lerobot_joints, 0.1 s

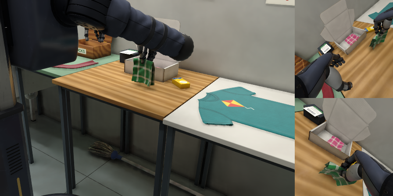R joints 64 28 -71 102 34 -89 71, 578 -78 133, 0 0 -100, 100 -9 0, 0, tips 15 36 125, 22 50 126, 5 52 126, -13 48 122, -28 49 109. L joints 84 59 -84 102 87 -60 28, 550 214 196, -21 -18 -96, -93 35 14, 66, tips 15 -6 124, 21 -87 125, 4 -87 125, -12 -88 122, -28 -90 109. Torso joints 700. Base. Camera -452 -721 445, 79 47 -39, 53 -85 6
{"right_j1.pos": 64.5, "right_j2.pos": 27.8, "right_j3.pos": -70.6, "right_j4.pos": 102.3, "right_j5.pos": 34.2, "right_j6.pos": -89.1, "right_j7.pos": 70.5, "right_grip.pos": 0, "right_thumb_x.pos": 14.9, "right_thumb_y.pos": 36.0, "right_thumb_z.pos": 124.8, "right_index_x.pos": 21.6, "right_index_y.pos": 50.4, "right_index_z.pos": 125.7, "right_middle_x.pos": 4.8, "right_middle_y.pos": 51.9, "right_middle_z.pos": 125.7, "right_ring_x.pos": -12.7, "right_ring_y.pos": 47.8, "right_ring_z.pos": 122.3, "right_little_x.pos": -27.9, "right_little_y.pos": 49.1, "right_little_z.pos": 109.3, "left_j1.pos": 84.5, "left_j2.pos": 58.6, "left_j3.pos": -83.7, "left_j4.pos": 102.0, "left_j5.pos": 86.8, "left_j6.pos": -60.3, "left_j7.pos": 28.1, "left_grip.pos": 69, "left_thumb_x.pos": 15.2, "left_thumb_y.pos": -5.8, "left_thumb_z.pos": 124.1, "left_index_x.pos": 21.1, "left_index_y.pos": -87.4, "left_index_z.pos": 125.2, "left_middle_x.pos": 3.7, "left_middle_y.pos": -87.2, "left_middle_z.pos": 125.3, "left_ring_x.pos": -12.0, "left_ring_y.pos": -87.7, "left_ring_z.pos": 122.0, "left_little_x.pos": -27.6, "left_little_y.pos": -89.8, "left_little_z.pos": 109.0, "t1.pos": 699.5, "forward.pos": 0.0, "left.pos": 0.0, "turn_left.pos": 0.0}

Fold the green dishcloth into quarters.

{"right_j1.pos": 64.6, "right_j2.pos": 28.1, "right_j3.pos": -70.1, "right_j4.pos": 103.6, "right_j5.pos": 34.3, "right_j6.pos": -90.1, "right_j7.pos": 70.8, "right_grip.pos": 1, "right_thumb_x.pos": 19.7, "right_thumb_y.pos": 71.8, "right_thumb_z.pos": 107.2, "right_index_x.pos": 18.7, "right_index_y.pos": 30.7, "right_index_z.pos": 116.4, "right_middle_x.pos": 5.0, "right_middle_y.pos": 41.8, "right_middle_z.pos": 120.6, "right_ring_x.pos": -12.5, "right_ring_y.pos": 48.1, "right_ring_z.pos": 122.0, "right_little_x.pos": -27.7, "right_little_y.pos": 49.8, "right_little_z.pos": 109.3, "left_j1.pos": 84.5, "left_j2.pos": 58.6, "left_j3.pos": -83.7, "left_j4.pos": 102.2, "left_j5.pos": 86.7, "left_j6.pos": -60.4, "left_j7.pos": 28.3, "left_grip.pos": 69, "left_thumb_x.pos": 15.3, "left_thumb_y.pos": -5.9, "left_thumb_z.pos": 124.1, "left_index_x.pos": 21.3, "left_index_y.pos": -87.7, "left_index_z.pos": 124.9, "left_middle_x.pos": 3.7, "left_middle_y.pos": -87.4, "left_middle_z.pos": 125.3, "left_ring_x.pos": -12.0, "left_ring_y.pos": -87.8, "left_ring_z.pos": 122.0, "left_little_x.pos": -27.3, "left_little_y.pos": -89.8, "left_little_z.pos": 108.5, "t1.pos": 699.4, "forward.pos": 0.0, "left.pos": 0.0, "turn_left.pos": 0.0}
